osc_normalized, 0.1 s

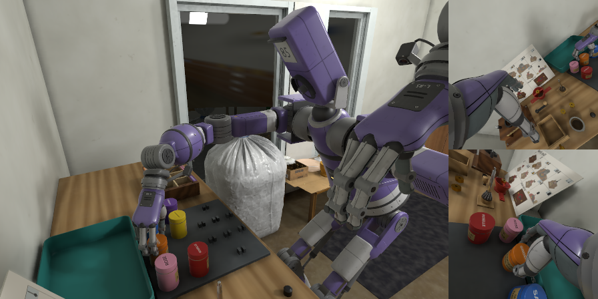R 677 64 73, 0 0 -100, 52 86 0, 46, tips 15 15 125, 24 76 126, 7 76 126, -10 40 66. L 436 442 359, 0 0 -100, -100 0 0, 96, tips 15 12 123, 21 -106 124, 4 -106 125, -13 -107 122. Base. Camera 700 628 528, -34 -87 -36, -93 37 -3

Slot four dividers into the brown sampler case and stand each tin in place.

[0.000, 0.000, 0.000, 0.000, 0.000, 0.000, 0.35, 0.003, 0.033, -0.003, 0.000, -0.016, 0.000, 0.000, 0.000, 0.000, 0.000, 0.000, -0.007, 0.000, 0.000, 0.000, 0.000, 0.000, 0.000, -1.00, 0.000, 0.000, 0.000, 0.000, 0.000, 0.000, 0.000, 0.000, 0.000, 0.000, 0.000, 0.000, 0.000, 0.000, 0.000]
